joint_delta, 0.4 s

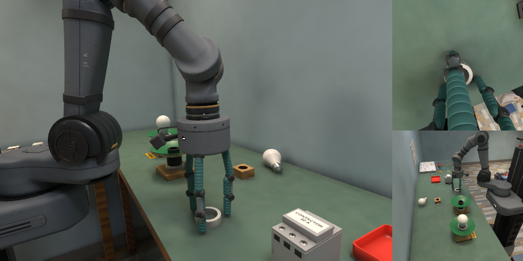R joints 42 -11 3 136 -12 47 -59, 373 -223 19, 0 0 -100, 27 -96 0, 70. Torso joints 606. Camera 173 -582 281, 45 87 -21, 88 -47 -6

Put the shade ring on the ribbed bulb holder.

R499500500500500501500478
